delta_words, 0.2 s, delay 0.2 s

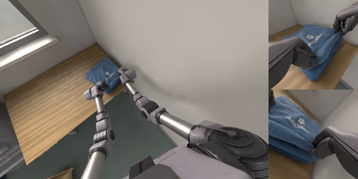R -122 782 457, -8 98 17, -66 -18 73, 3, tips 14 40 125, 21 58 126, 5 57 125, -11 51 122, -29 51 110. L -254 783 329, 40 91 12, 28 1 -96, 4, tips 15 -38 125, 21 -56 127, 5 -58 124, -12 -55 120, -29 -50 109. Base. Camera 875, 0 93 36, 100 0 0

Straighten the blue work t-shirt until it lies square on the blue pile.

R right 1 down 2 near 1 tipaway 0 close 3t506538479i498477490m500489495r501495498l500500500 L right 1 down 1 tipaway 0 close 4t506460478i498528487m500509496r500502500l500500500 B500500500
